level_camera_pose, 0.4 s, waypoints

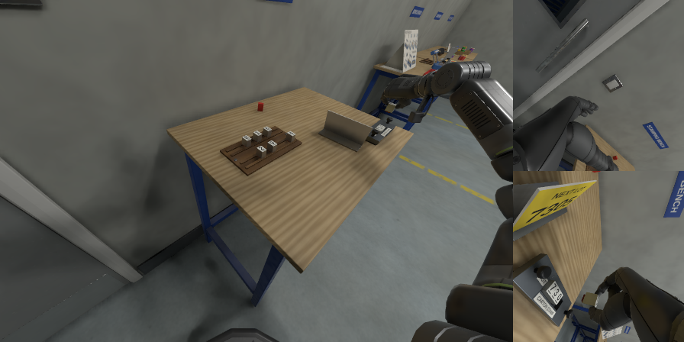R 511 230 615, 56 64 53, -68 0 73, 8, tips 16 31 124, 17 64 125, 7 45 63, -10 43 56, -22 42 51. L -252 4 129, 46 5 89, 87 -25 -44, 96, tips 15 12 123, 21 -106 124, 4 -106 125, -13 -107 122, -28 -104 102. Base. Camera 353, 7 70 71, 100 -10 0
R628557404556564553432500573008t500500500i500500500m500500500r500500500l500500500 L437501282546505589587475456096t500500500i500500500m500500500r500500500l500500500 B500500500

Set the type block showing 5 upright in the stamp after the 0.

R635570407556563553431500573000t502519493i502481493l501500501 L437501282546505589586475456096
